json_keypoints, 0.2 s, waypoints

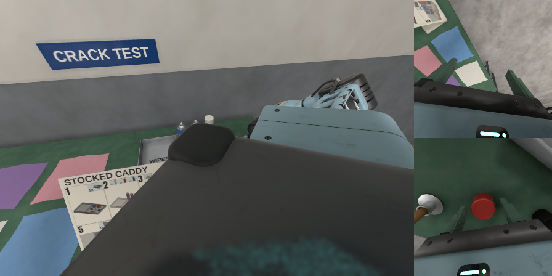R 104 -655 29, 1 -1 -100, 99 -16 1, 74. L 525 273 465, 0 0 -100, 0 100 0, 110. Base. Head -63 41. Camera 55 -75 647, 34 -67 -66, -89 -45 0
{"right": {"points": [103.0, -654.0, 149.3, 57.2, -647.1, 29.0, 150.1, -662.5, 29.6]}, "left": {"points": [524.6, 273.1, 584.8, 524.6, 338.5, 465.0, 524.5, 208.5, 464.6]}, "base": [0.0, 0.0, 0.000], "head": [-1.099, 0.722]}

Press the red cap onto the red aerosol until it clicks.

{"right": {"points": [102.8, -653.9, 140.3, 58.7, -647.3, 19.9, 148.6, -662.3, 20.7]}, "left": {"points": [525.2, 273.1, 583.4, 524.9, 338.4, 463.6, 524.9, 208.4, 463.2]}, "head": [-1.097, 0.723]}
